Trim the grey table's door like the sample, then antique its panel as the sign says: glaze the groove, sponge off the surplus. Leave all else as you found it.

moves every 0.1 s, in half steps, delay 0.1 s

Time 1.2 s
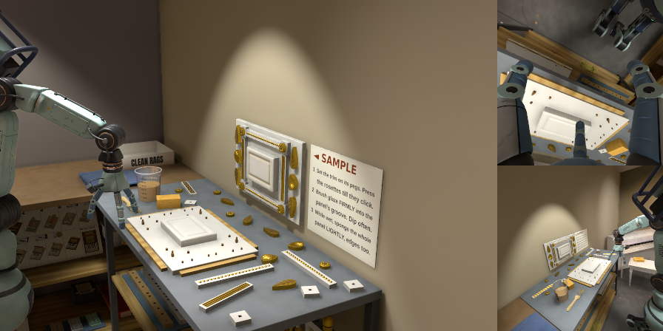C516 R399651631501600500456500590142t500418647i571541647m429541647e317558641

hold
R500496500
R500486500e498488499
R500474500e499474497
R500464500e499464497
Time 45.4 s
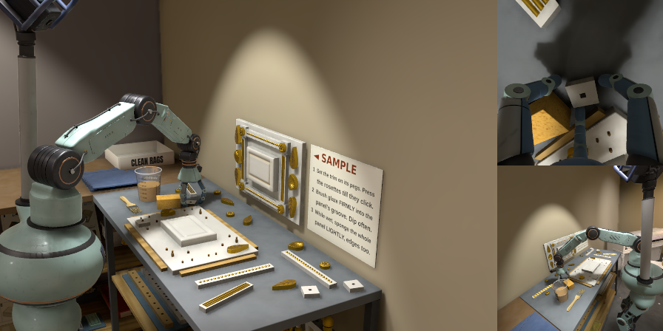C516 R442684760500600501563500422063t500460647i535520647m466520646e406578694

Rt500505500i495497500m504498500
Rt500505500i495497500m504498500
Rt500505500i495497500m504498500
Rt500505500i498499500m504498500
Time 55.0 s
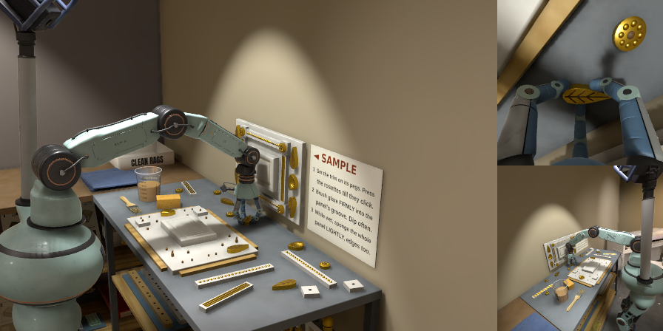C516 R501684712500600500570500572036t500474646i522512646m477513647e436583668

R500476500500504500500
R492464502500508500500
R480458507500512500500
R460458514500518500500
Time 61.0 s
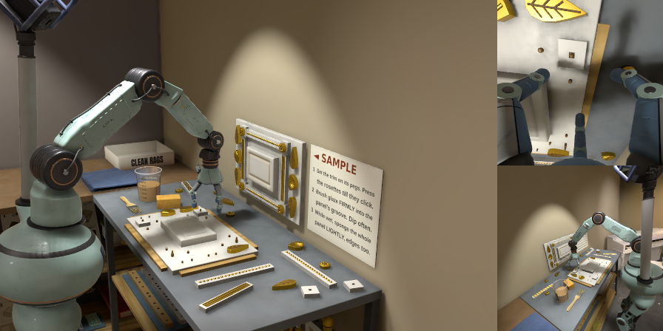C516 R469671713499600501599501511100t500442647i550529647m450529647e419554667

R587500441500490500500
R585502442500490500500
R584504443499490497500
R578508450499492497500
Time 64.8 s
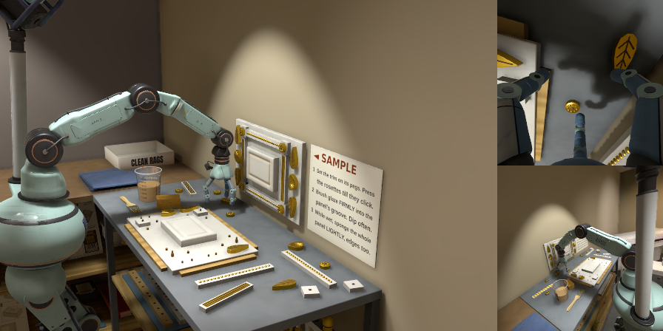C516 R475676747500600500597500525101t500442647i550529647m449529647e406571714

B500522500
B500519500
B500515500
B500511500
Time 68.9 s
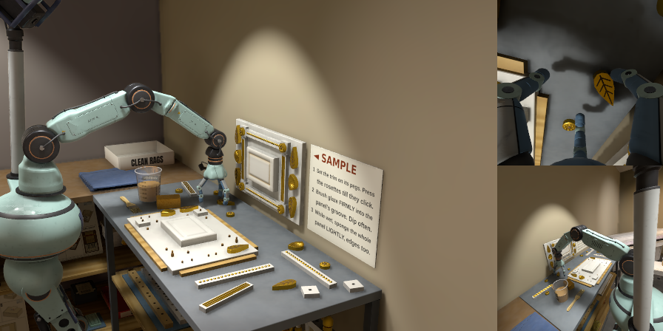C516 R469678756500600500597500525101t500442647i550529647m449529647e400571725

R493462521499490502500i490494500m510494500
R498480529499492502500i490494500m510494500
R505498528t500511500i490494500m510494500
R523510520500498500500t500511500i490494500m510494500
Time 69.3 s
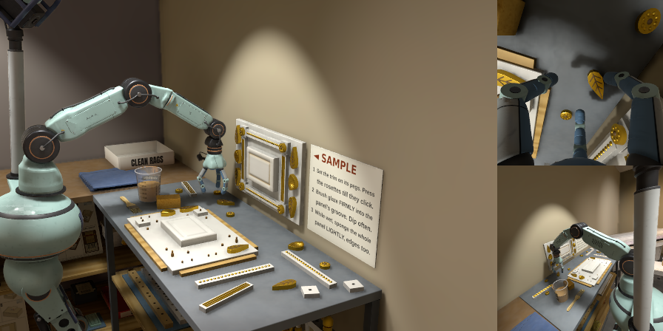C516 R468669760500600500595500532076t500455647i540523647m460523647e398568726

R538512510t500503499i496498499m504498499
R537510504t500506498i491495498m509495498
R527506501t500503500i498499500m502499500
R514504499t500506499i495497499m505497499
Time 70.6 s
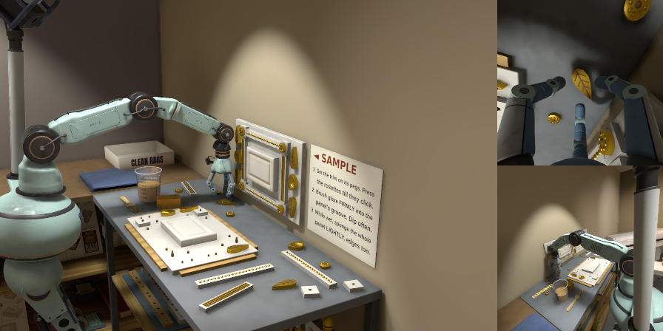C516 R476675763500600500596500526051t500467647i529517647m471517647e403582728

R498538499
R500530500
R500518500
R500510500
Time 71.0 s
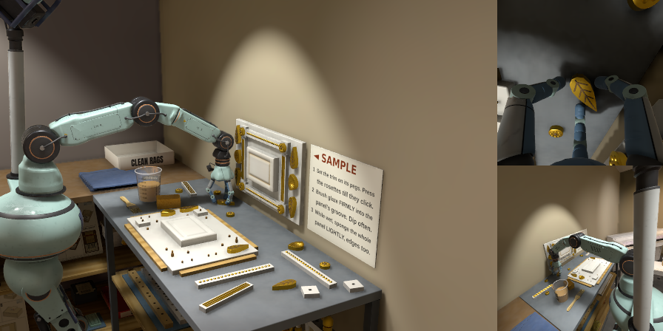C516 R476683762500600500598500519051t500467647i529517647m471517647e404586728

hold
hold
Rt500507500i495497500m506497500
Rt500503499i497499499m503498499
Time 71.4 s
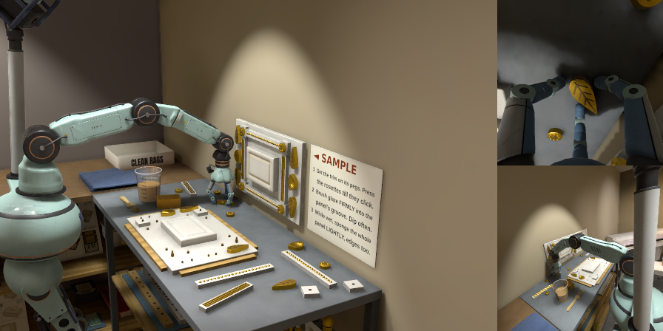C516 R476684762500600500598500519050t500467647i529516647m471517647e404587728

Rt500506498i492496498m508496498
Rt500506498i492495497m508495497
Ri493496498m507496498
hold
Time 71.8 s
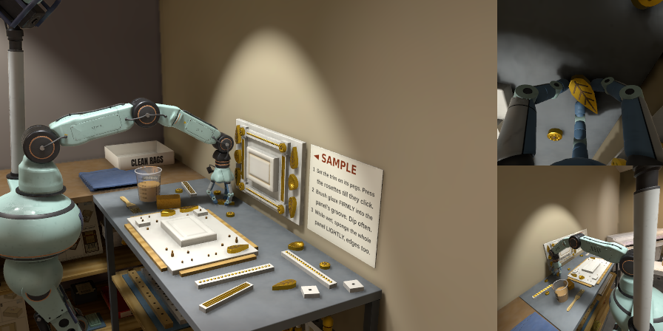C516 R476684762500600500598500519036t500474645i523513645m478513645e404587728

hold
hold
R496488500
R488476500m504499499
R475466500
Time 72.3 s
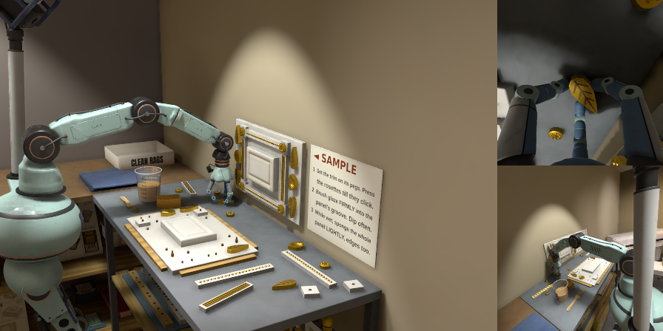C516 R475683762500600500598500519036t500474646i523513646m478512645e404586728

R463466500
R463466500500504500500
R470468500500508500500
R480476496500510500500
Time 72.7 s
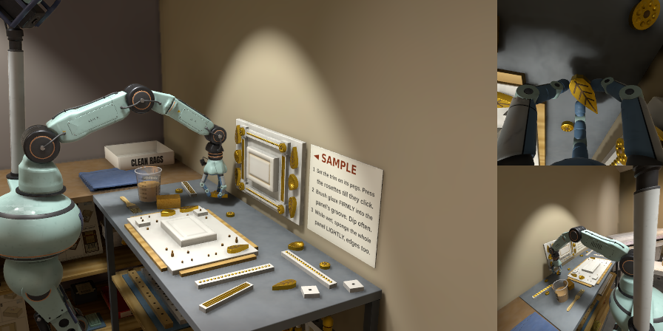C516 R468675762500600500598500517036t500474646i523513646m478513646e400573728

R482484488500514500500
R474490477499524502500
R459494466499534502500
R444494453500552500500
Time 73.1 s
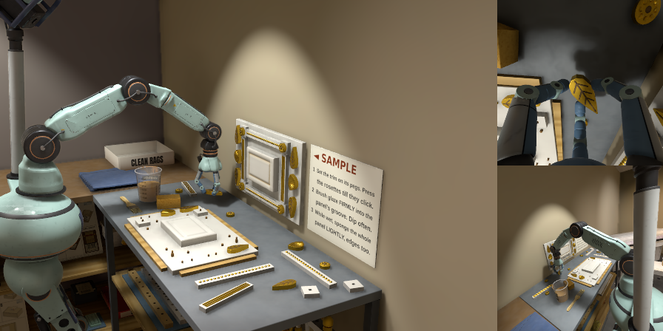C516 R463672759500600500600500503036t500474646i523513646m478513646e397566726

R434496445500568500500
R428498440500580500500
R428500440500586500500
R430498441499588502500
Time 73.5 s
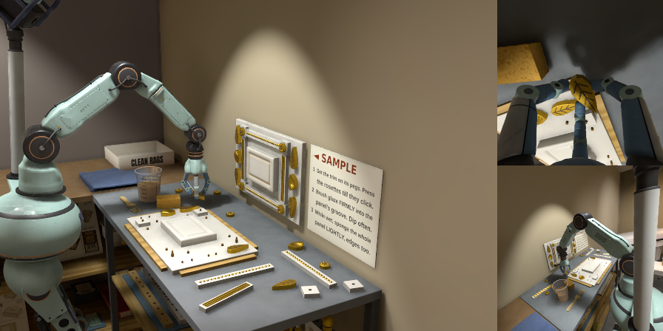C516 R448672747501600500587500452036t500474646i523513646m478513646e390552721

R433498443499586502500
R432500444499590502500
R431500443499590502500
R432500442499588502500
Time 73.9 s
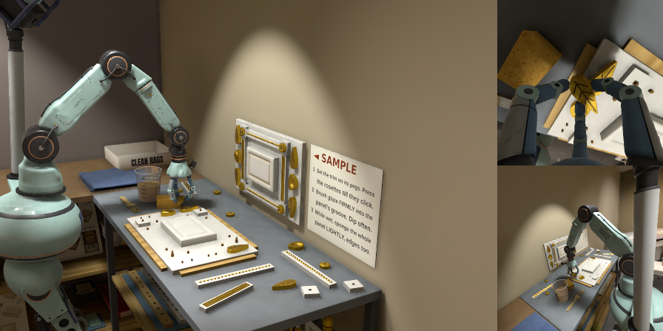C516 R433672734500600501539500408036t500474646i523513646m478513646e384542715

R428500440500588500500
R428500440500582500500
R429500442499572502500
R439500450499556502500
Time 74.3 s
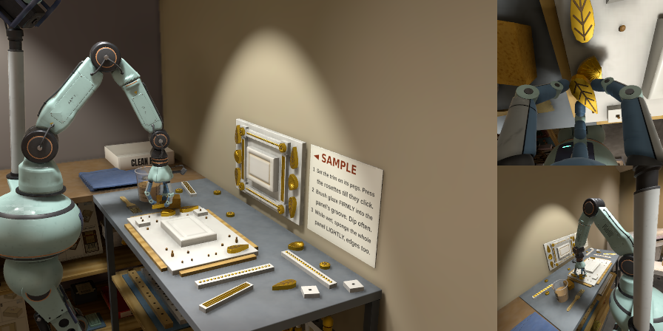C516 R418672721501600501476501403036t500474646i523513646m478513646e377535709

R450500459499542502500
R466500470497526501500
R478500481497514501500
R490500492
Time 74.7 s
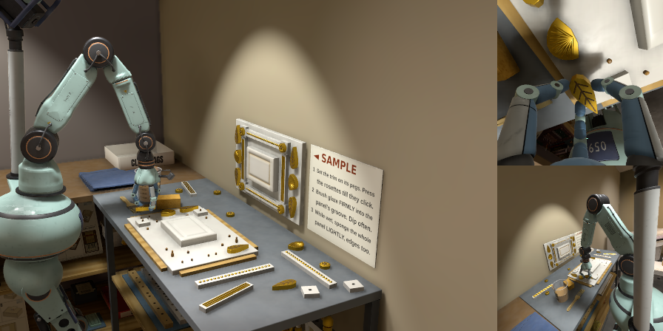C516 R408672713501600500450501413036t500474646i523513646m478513646e373531705

hold
hold
hold
R500510500
R500518500501500498500
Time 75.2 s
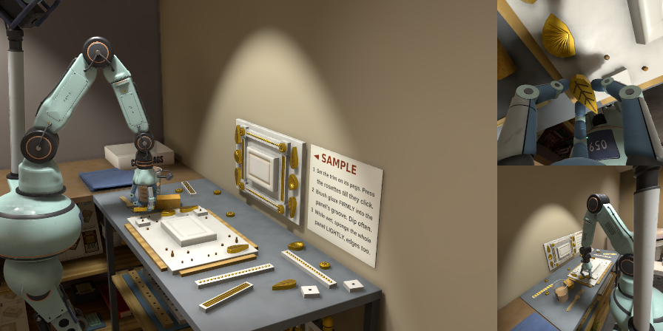C516 R407672712500600500449500414036t500474646i523513646m478513646e372530704

R500522500501502498500
R501520498
R501518498
R500514500m504499499
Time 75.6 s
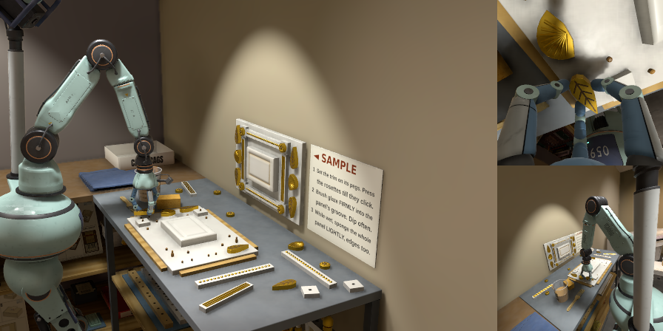C516 R407676712501600500448501414036t500474646i523513646m478513646e376533705

R500512500
R500512500
R500510500
R500510500
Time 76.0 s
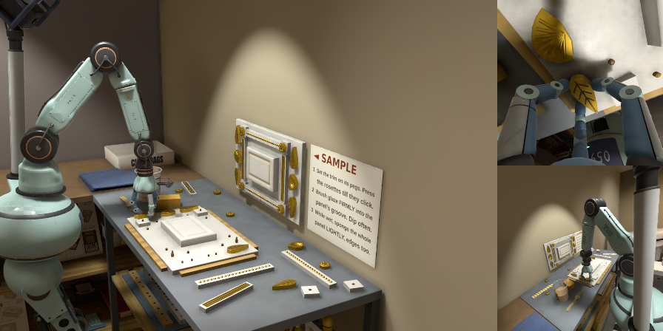C516 R407679712501600500448501414036t500474646i523514646m478513646e378535706

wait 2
Ri494496498
hold
Rt500502499i496497499m503499499
Rt500501500i499499500m501500500
Rt500499500i501501500m499501500
Rt500497500i503502500m497502500
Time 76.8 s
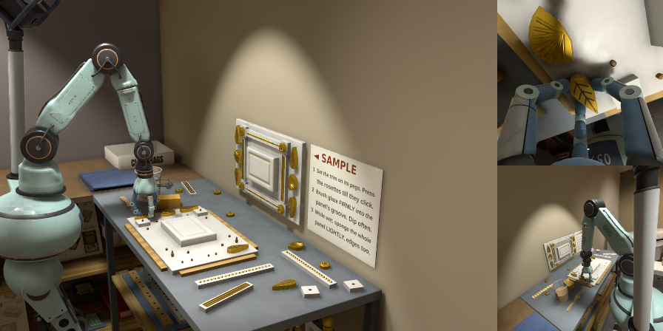C516 R407680712501600500448501414038t500473646i524514646m477513646e379536706

R500502500t500496500i503502500m496502500
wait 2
Ri502501500
R500498500i502501500m498501500
R500488500i502501500
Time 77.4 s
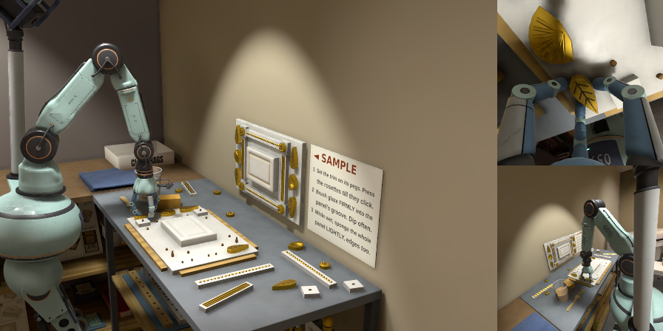C516 R407681712501600500448501414044t500470646i526515646m475515646e379536706

R500478500t500499500
R502470505500498500500i501500501m499501501
R504468514500494500500t500494501i504502501m495503501
R510472531500490500500
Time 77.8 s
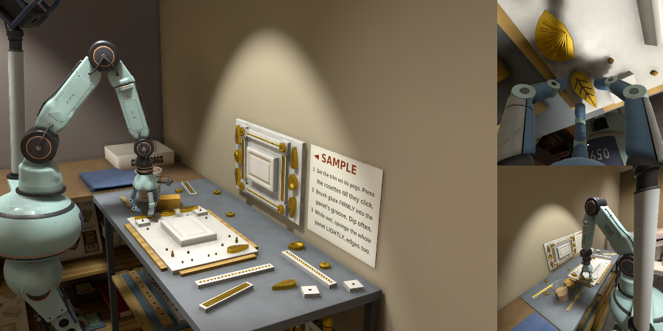C516 R407676712501600500449501414047t500469646i528516646m473516646e376533705

R515478552502484501500i503502500
R521486573502474501500
R527492588500466500500m499500500
R530496599500460500500
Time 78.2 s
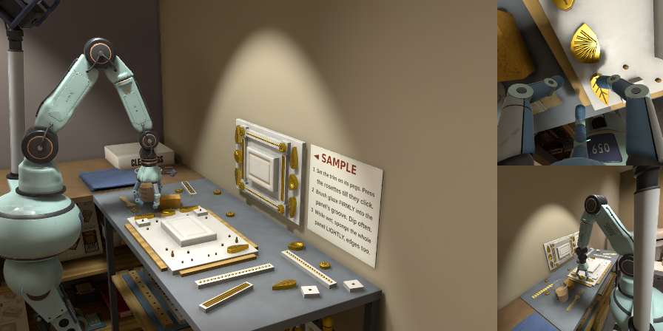C516 R410671723501600501460501408057t500464647i531518646m469519647e373532709

R530500603500454500500
R530500603500450500500
R532500604502448501500
R532500604503446499500
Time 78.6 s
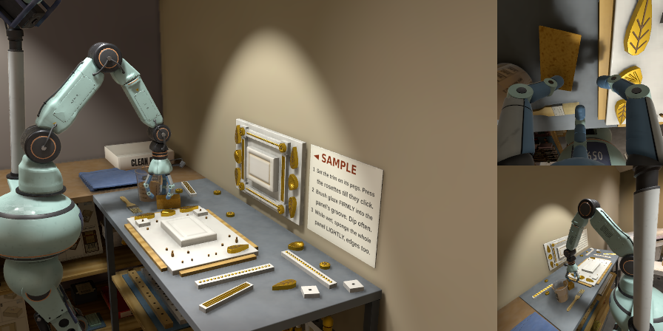C516 R417671745500600500493500400057t500464647i531518646m468518647e374537720

R530502603503446499500
R530500603502446501500
R530500603500446500500
R530502603501450498500
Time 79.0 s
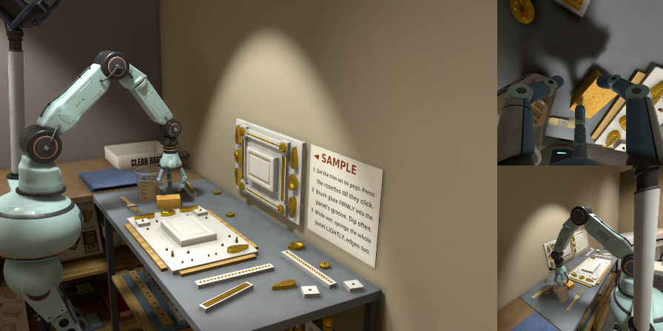C516 R423671769500600500535500406057t500464647i532518646m468518647e377545731

R530502603503452499500
R529500596502460501500
R526500590500466500500
R522502576501474498500
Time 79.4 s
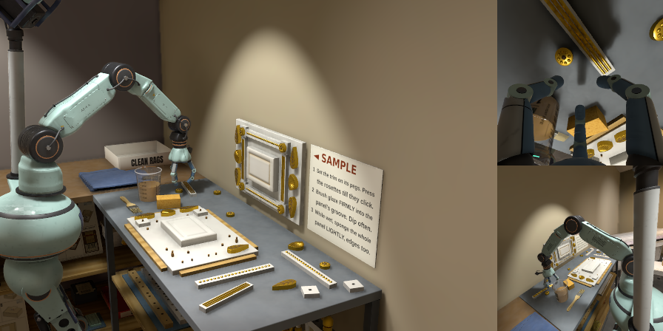C516 R430671791499600500565500424057t500464647i532518646m468518647e380557742

R517504560503484499500
R512504541503490499500
R508504523501494498500
R505502512
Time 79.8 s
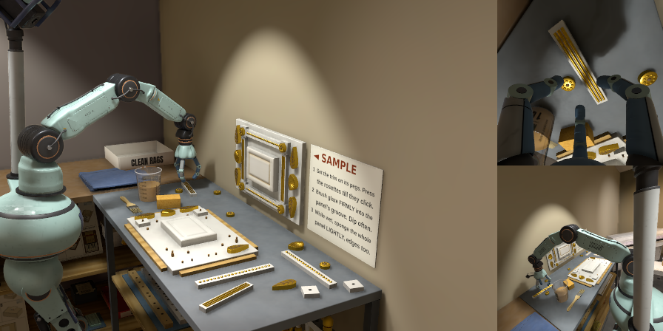C516 R434671804500600500576500435057t500464647i532518646m468518647e381567749

hold
hold
hold
R500508500
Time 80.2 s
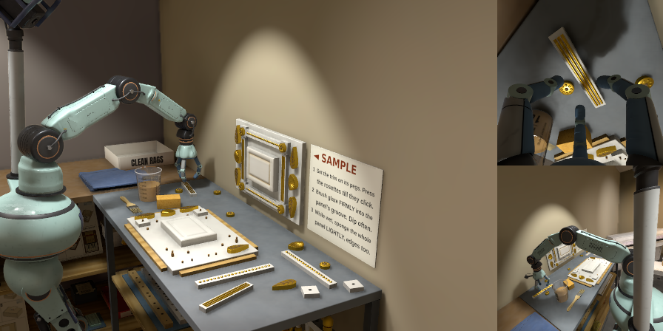C516 R434672806500600500577500436057t500464647i532518646m468518647e381569750

R500518500
R500530500
R500538500
R500540500
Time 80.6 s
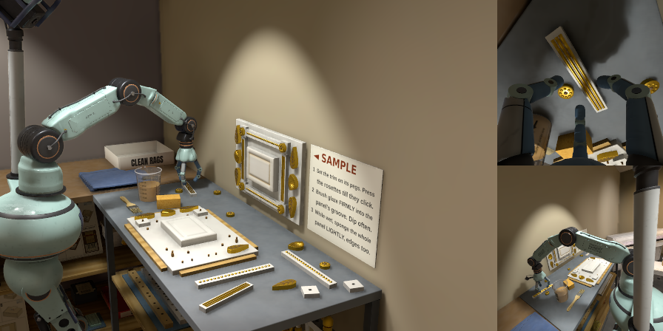C516 R434676806500600500576500436057t500464647i532518646m468518647e382571750

R499536502
R499530502
R500520500
hold
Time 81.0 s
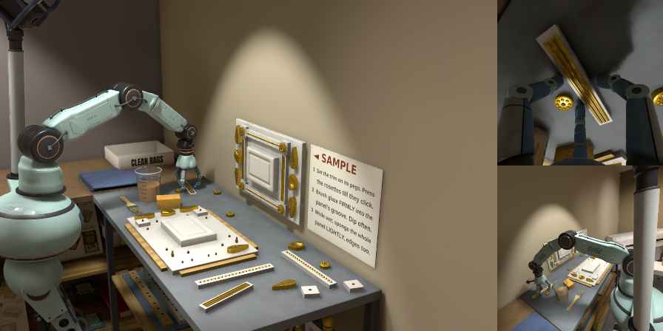C516 R434684806500600500576500436057t500464647i532518646m468518647e383575752

R500502500
Rt500506500i495497500m505497500
Rt500512500i490494500m510494500
Rt500511500i490494500m510494500
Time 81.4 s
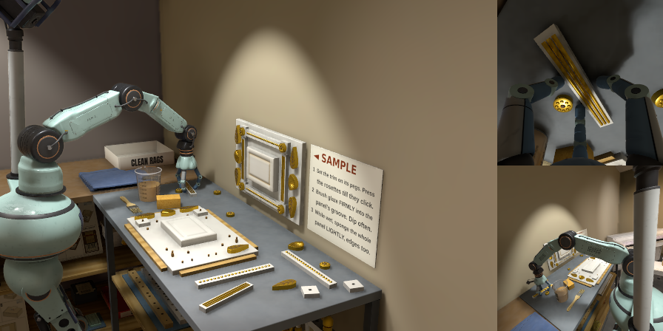C516 R434684806500600500576500436052t500467647i529517646m470517647e383576752

Rt500503499i496497499m504498499
Rt500504498i494496498m506497498
hold
Rt500506499i493496498
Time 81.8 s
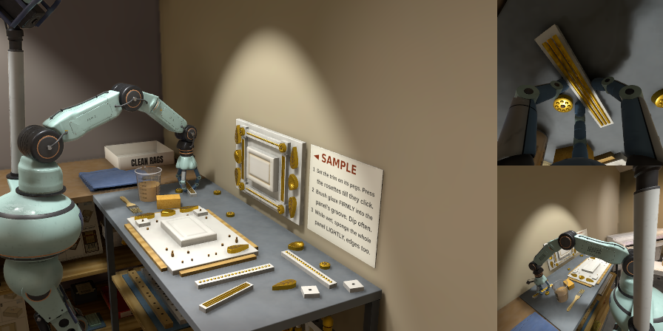C516 R434684806500600500576500436038t500473646i524514646m477513646e383576752

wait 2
Rm505498498
Ri493495497
hold
R500490500
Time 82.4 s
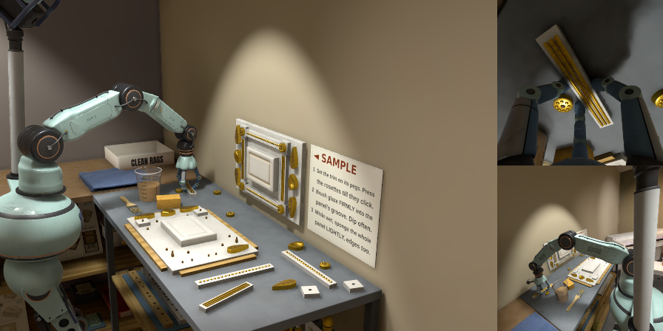C516 R434684806500600500576500436036t500475646i524514646m478512646e383576752

R501476498500504500500
R501458494500510500500
R501448487499514502500
R498448467499520502500
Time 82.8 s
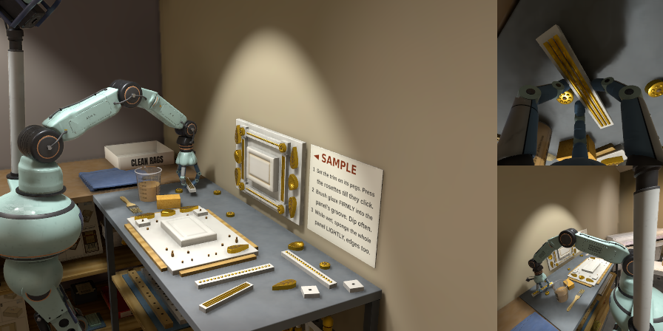C516 R434678805500600500573500432036t500475647i523514646m478512646e383572751

R499456444500524500500
R499466419500530500500
R498478405499536502500m505499499
R499490399499542502500
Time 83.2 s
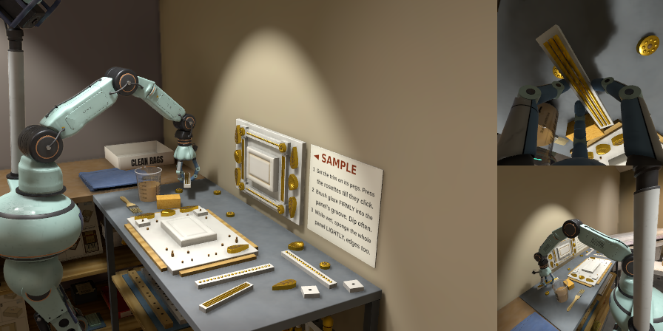C516 R434669791500600501558501418036t500475647i523514646m478512646e381560743

R499496394498546499500
R498498396498548499500
R496498395499548502500
R496500395499548502500
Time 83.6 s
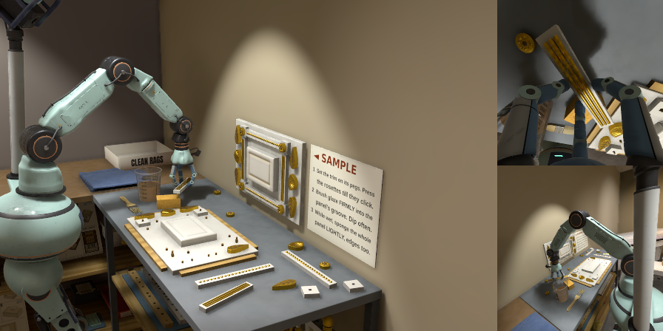C516 R433668768500600501526501403036t500475647i523514646m478513646e381549732

R498500396497550501500
R497500393497550501500
R496500395498546499500
R498500396498544499500
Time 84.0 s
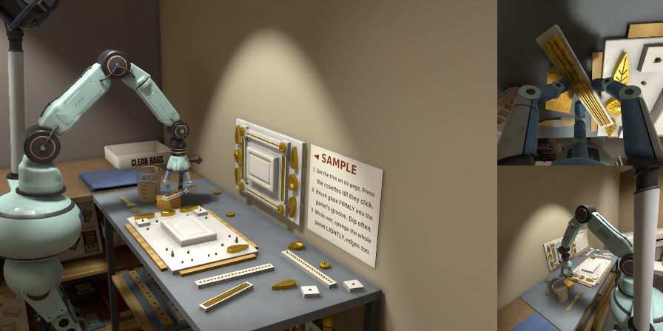C516 R433668745500600501489501401036t500475647i523514646m478513646e381542720

R498500396499540502500
R499502399499536502500i494494497m505500499
R498504408498530499500
R498508426498522499500
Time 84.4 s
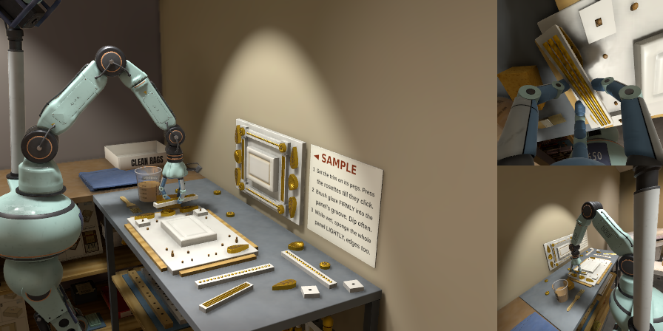C516 R433669723500600501460501408036t500475647i524514646m478513646e381538709

R498510442497516501500i493496498m505497498
R499510461499510502500
R500510475500506500500
R500506488
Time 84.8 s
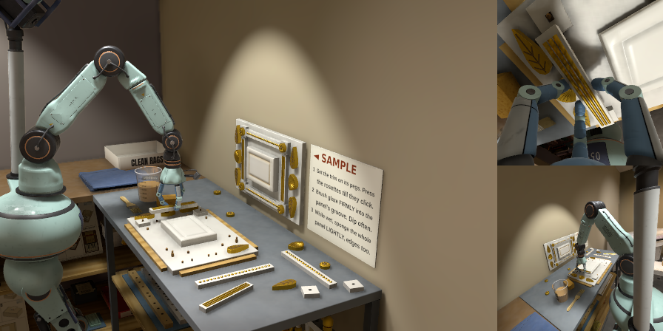C516 R432671711500600501450500413036t500475647i524514647m478512646e383538703

R499502497
hold
hold
R498510499498500499500
R498518499499502497500
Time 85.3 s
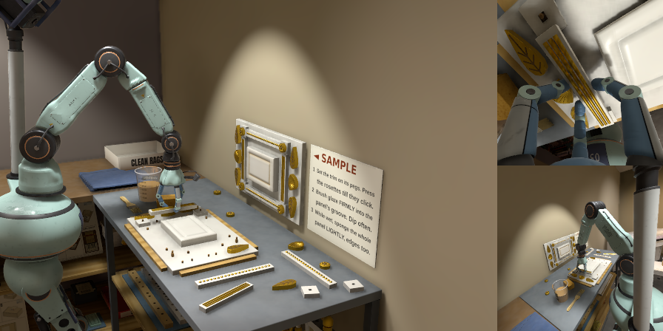C516 R432672710500600500450500413036t500475647i524514647m478512646e383538702

R497520501499502497500
R497520501
R498516499
R500512500
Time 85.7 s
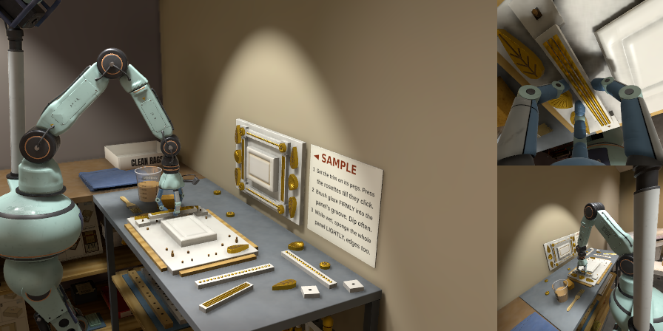C516 R432676710501600500449500414036t500475647i524514647m478512646e385540703

R500512500
R500512500
R500512500
R500510500
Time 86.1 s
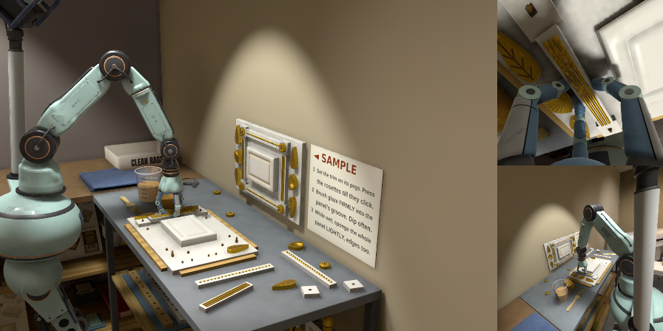C516 R432679710501600500449500414036t500475647i524514647m478512646e387542703

hold
hold
hold
R501500498t500503499i495496498m504499499
Rt500501500i498499500m501500500
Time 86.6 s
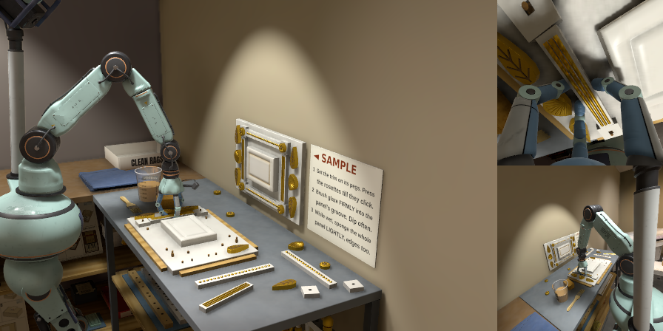C516 R431680710501600500449500414036t500475647i524514647m478512646e388542703

Rt500499500i501501500m499501500
Rt500497500i503502500m497502500
Rt500495500i505502500m496503500
Rt500492500i505502500m494504500
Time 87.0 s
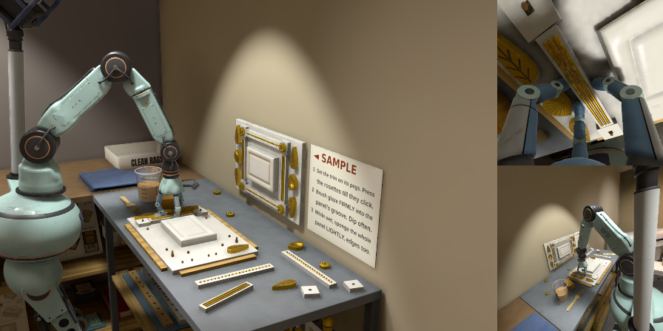C516 R432680710501600500449500414040t500473647i526515647m476513646e388542703

Rt500492500i502501500
Rt500496500i501501500m498502501
R500498500t500500499
R500490500t500502500i502501500
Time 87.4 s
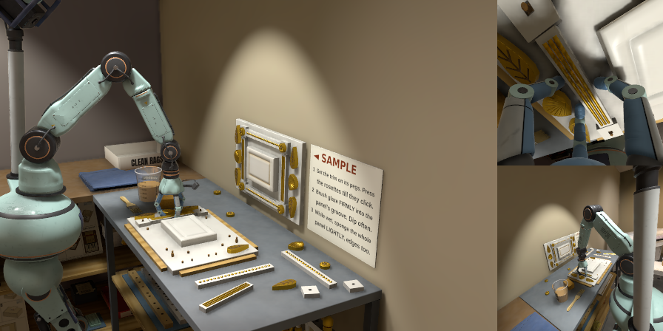C516 R432680710501600500449500414051t500465647i528516647m471516647e388542703

R499478502
R503470504500494500500i501500500
R507468508500488500500t500496500i504502500m496502500
R517474523500474500500t500495500
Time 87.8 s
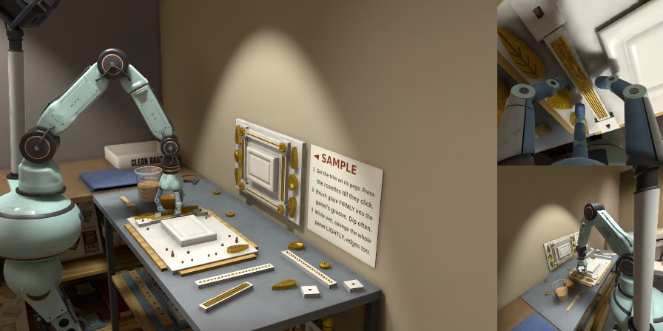C516 R432675710501600500452500412051t500467647i529517647m471516647e385540703

R526480540499458502500
R534486551499442502500
R539492558500430500500
R540496561500420500500
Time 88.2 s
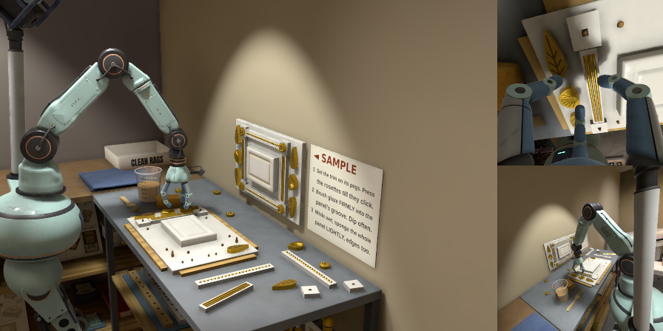C516 R438671719501600499486500401059t500462647i533519647m468518647e384540706

R539498558500416500500
R538500555500414500500
R536500554498414499500
R535500552498414499500
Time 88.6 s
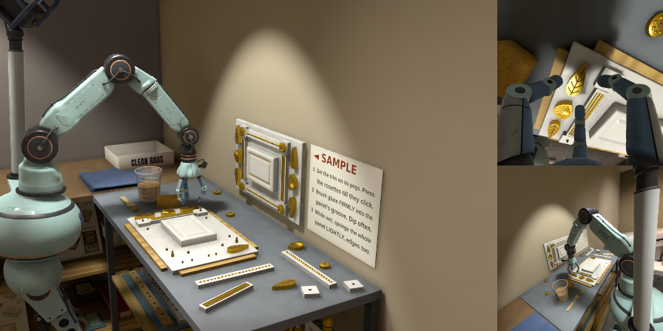C516 R447670732501600499548498412060t500462647i533519647m467518647e388545712

R535502552500414500500
R535500552500414500500
R536500554500414500500
R536502554501414498500
